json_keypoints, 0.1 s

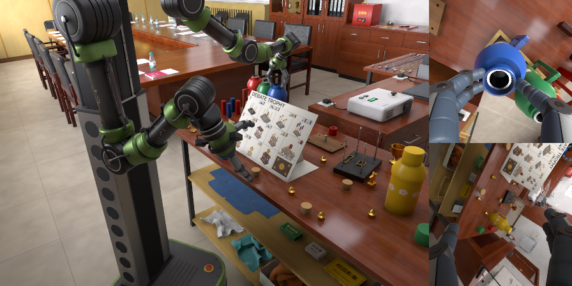R 459 -124 357, 25 76 -60, -28 65 70, 126, tips 0 -75 146, 12 74 147, -12 74 147. L 266 827 238, 3 2 -100, -100 7 -2, 43, tips 0 29 144, 12 -30 147, -12 -31 146. Base. Camera 729 -830 776, -41 79 -46, 90 44 -5
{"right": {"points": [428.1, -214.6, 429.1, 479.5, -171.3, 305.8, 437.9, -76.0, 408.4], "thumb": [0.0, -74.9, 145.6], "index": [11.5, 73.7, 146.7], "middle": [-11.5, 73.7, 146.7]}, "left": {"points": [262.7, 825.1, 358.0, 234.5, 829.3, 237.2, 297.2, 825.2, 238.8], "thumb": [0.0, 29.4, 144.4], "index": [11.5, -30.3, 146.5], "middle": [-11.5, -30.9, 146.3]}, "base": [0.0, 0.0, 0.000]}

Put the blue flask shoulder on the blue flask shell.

{"right": {"points": [428.1, -214.4, 429.2, 479.6, -171.2, 305.8, 437.9, -75.8, 408.4]}, "left": {"points": [263.8, 826.4, 355.7, 242.9, 830.1, 235.1, 291.1, 826.9, 236.3], "thumb": [0.0, -1.3, 132.3], "index": [11.5, -2.4, 137.6], "middle": [-11.5, -3.1, 137.4]}, "base": [-0.1, 0.1, 0.000]}
